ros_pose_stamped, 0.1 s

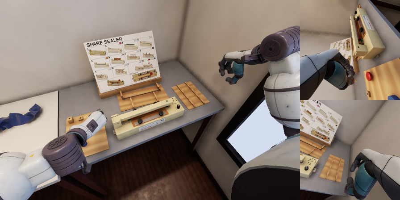R 471 -558 1080, 0 -1 -100, 97 -25 1, 10, tips 24 37 133, 26 80 136, 9 55 92. L 581 71 964, 74 25 -63, -41 90 -12, 2, tips 22 -45 153, 34 -67 154, 8 -69 154. Base. Head -24 48. Camera 154 -32 1496, 61 -27 -75, -41 -91 0
right_pose: {position: {x: 0.4711, y: -0.5578, z: 1.0804}, orientation: {x: 0.791, y: 0.612, z: -0.001, w: 0.005}}
right_gripper: {position: 0.0101}
right_thumb: {thumb_x: 0.0243, thumb_y: 0.0369, thumb_z: 0.1334}
right_index: {index_x: 0.0260, index_y: 0.0802, index_z: 0.1358}
right_middle: {middle_x: 0.0089, middle_y: 0.0547, middle_z: 0.0924}
left_pose: {position: {x: 0.5815, y: 0.0712, z: 0.9639}, orientation: {x: -0.215, y: 0.876, z: 0.038, w: 0.429}}
left_gripper: {position: 0.0025}
left_thumb: {thumb_x: 0.0219, thumb_y: -0.0455, thumb_z: 0.1525}
left_index: {index_x: 0.0340, index_y: -0.0673, index_z: 0.1543}
left_middle: {middle_x: 0.0083, middle_y: -0.0694, middle_z: 0.1541}
base: {forward: 0.0000, left: 0.0000, turn_left: 0.000}
head: {pan: -0.419, tilt: 0.846}

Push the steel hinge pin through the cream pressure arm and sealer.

right_pose: {position: {x: 0.4714, y: -0.5576, z: 1.0803}, orientation: {x: 0.791, y: 0.612, z: -0.001, w: 0.005}}
right_thumb: {thumb_x: 0.0243, thumb_y: 0.0370, thumb_z: 0.1334}
right_index: {index_x: 0.0259, index_y: 0.0802, index_z: 0.1357}
right_middle: {middle_x: 0.0089, middle_y: 0.0547, middle_z: 0.0925}
left_pose: {position: {x: 0.5627, y: 0.0544, z: 0.9644}, orientation: {x: -0.163, y: 0.856, z: 0.044, w: 0.488}}
left_gripper: {position: 0.0000}
left_thumb: {thumb_x: 0.0236, thumb_y: -0.0614, thumb_z: 0.1472}
left_index: {index_x: 0.0318, index_y: -0.0587, index_z: 0.1512}
left_middle: {middle_x: 0.0079, middle_y: -0.0607, middle_z: 0.1501}
base: {forward: 0.0000, left: 0.0001, turn_left: 0.000}
